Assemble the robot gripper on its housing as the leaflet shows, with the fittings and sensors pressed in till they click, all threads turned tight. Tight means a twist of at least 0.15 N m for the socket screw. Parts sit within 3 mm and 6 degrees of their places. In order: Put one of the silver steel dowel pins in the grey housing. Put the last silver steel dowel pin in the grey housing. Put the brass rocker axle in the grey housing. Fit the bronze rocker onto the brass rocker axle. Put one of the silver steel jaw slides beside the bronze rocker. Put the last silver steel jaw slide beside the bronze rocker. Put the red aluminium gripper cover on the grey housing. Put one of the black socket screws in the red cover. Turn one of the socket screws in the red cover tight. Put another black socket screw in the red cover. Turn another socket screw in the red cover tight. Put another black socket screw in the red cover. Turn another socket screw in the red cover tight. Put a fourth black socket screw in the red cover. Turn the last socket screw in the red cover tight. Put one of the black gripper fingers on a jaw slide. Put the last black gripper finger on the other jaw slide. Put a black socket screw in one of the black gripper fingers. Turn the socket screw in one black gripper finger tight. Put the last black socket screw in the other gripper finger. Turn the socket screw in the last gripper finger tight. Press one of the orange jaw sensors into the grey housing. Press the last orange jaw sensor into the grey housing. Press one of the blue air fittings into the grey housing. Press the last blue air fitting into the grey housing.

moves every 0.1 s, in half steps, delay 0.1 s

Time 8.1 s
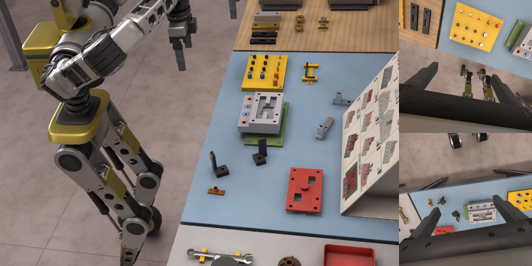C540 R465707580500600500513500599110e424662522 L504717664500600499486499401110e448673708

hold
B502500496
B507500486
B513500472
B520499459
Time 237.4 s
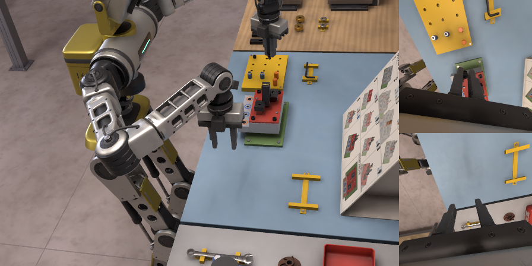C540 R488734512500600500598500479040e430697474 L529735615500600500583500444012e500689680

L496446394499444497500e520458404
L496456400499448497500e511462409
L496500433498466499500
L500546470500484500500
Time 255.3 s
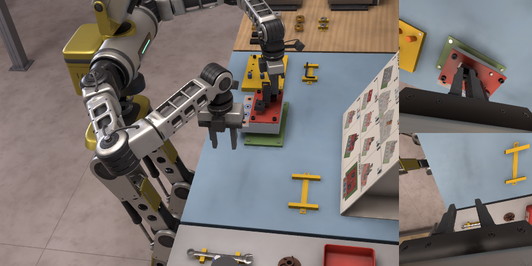C540 R488734512500600500598500479040e430697474 L529754593500600500494500400012e506698661

L500500504500418500500e499490502
L499500506500386500500
L498498506500380500500
L496500505500380500500
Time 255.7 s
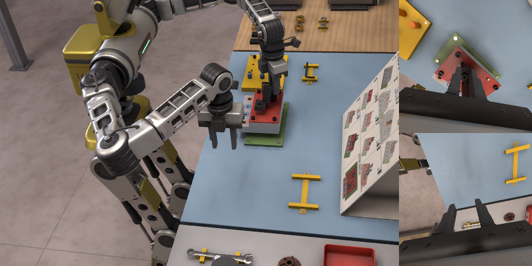C540 R488734512500600500598500479040e430697474 L529754594500600500549500413018e506696662

L496500505500380500500
L495500502501380498500
L496500500501384498500
L496500500498406499500
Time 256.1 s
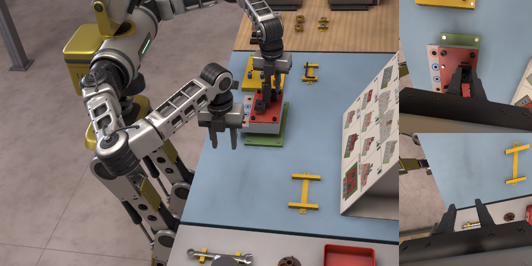C540 R488734512500600500598500479040e430697474 L528754594500600500599500484018e505695662

L496500498498434499500
L498500499500464500500
hold
hold
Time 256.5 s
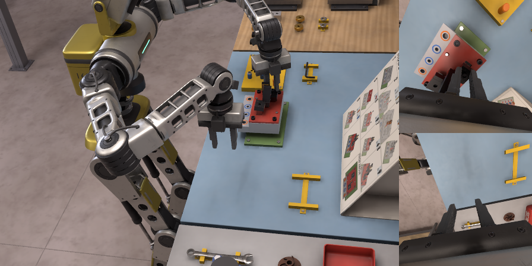C540 R488734512500600500598500479040e430697474 L527754594500600500597500525018e505695663

hold
L503500499500550500482
L504500500500600500500e500500500
L504500500500618500500
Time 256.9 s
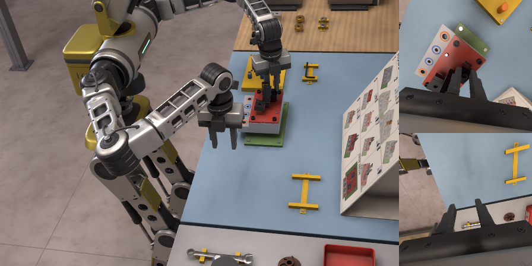C540 R488734512500600500598500479040e430697474 L528754594500600500600500501012e505695663

L504500500502620501500
L505500498501620503500
L504500495501620503500
L502500494500620500500
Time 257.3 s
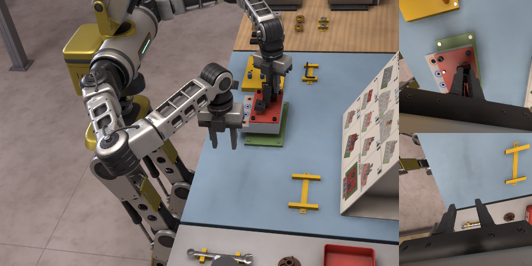C540 R488734512500600500598500479040e430697474 L529754594500600500564500423012e506697662

L502500494500616500500
L500500496500594500500
L499500497500558500510
L500500500500486500506e499494502
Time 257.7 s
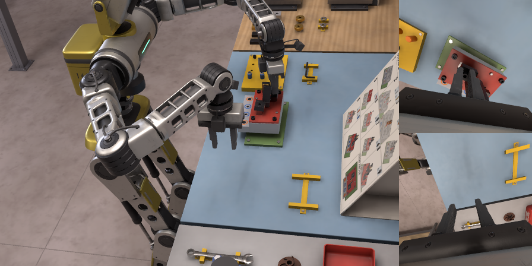C540 R488734512500600500598500479040e430697474 L529754593500600500494500400012e506698661

L500500504500418500500
L500500504500386500500
L498500506500380500500
L496500505500380500500
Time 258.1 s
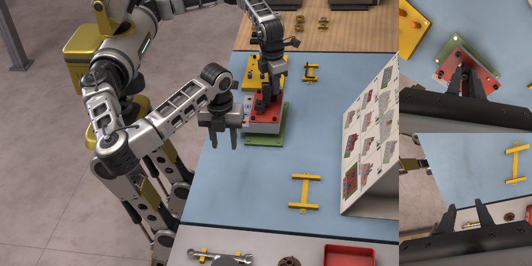C540 R488734512500600500598500479040e430697474 L529754593500600500549500413018e506697662

L496500505500380500500e498488504
L495500502501380498500
L496500500501384498500
L496500500500406500500
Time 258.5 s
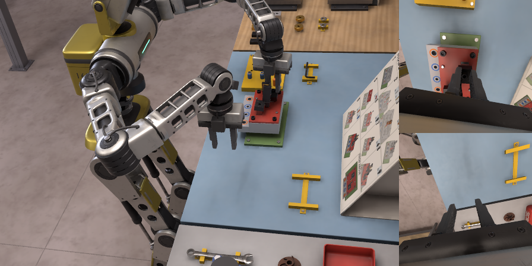C540 R488734512500600500598500479040e430697474 L528754594500600500599500484018e505695662

L497500501500442500482
L500500500500514500500
L504500500500582500500
L505500498499614502500
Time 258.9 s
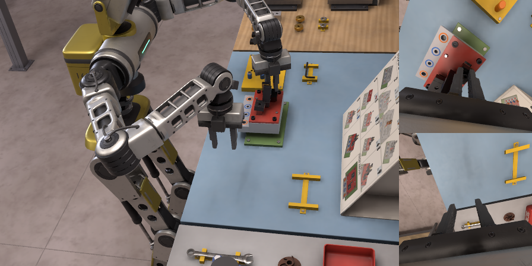C540 R488734512500600500598500479040e430697474 L528754594500600500600500501012e505695663

L505500498499620502500
L504500495500620500500
L502500494500620500500
L502500494502620501500
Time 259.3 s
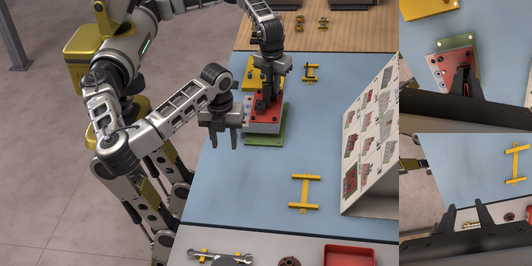C540 R488734512500600500598500479040e430697474 L529754594501600500564500423012e506697662

L502500494502616501500e500498496
L502500496499594502500
L499500497499558502510
L499500502500486500506
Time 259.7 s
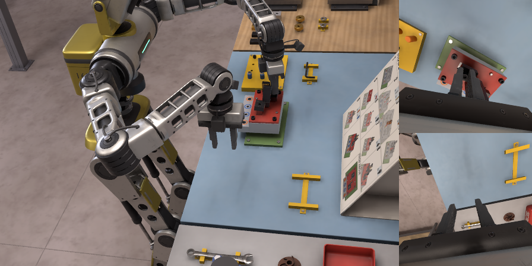C540 R488734512500600500598500479040e430697474 L529754593500600499494499400012e506697661

L500500504501418498500
L499500506500386500500
L498500506500380500500
L496500505500380500500
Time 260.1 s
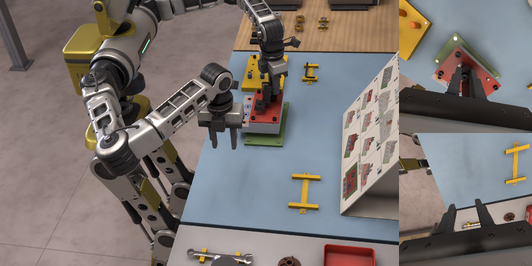C540 R488734512500600500598500479040e430697474 L529754594500600500549500413018e506697662

L496500505500380500500e498486504
L495500502500380500500
L496500500501384498500
L496500500501406498500
